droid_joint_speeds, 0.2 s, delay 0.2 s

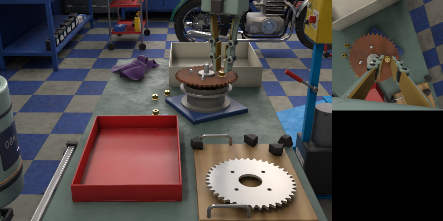R joints -15 36 104 0 40 137, 759 200 155, 0 0 -100, 85 -53 0, 24. Torso joints 158. Camera 635 -1069 561, -4 91 -41, 100 4 -1

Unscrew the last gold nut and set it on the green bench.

[0.00, 0.00, 0.00, 0.00, 0.00, 0.00, 0.95, 0.000]
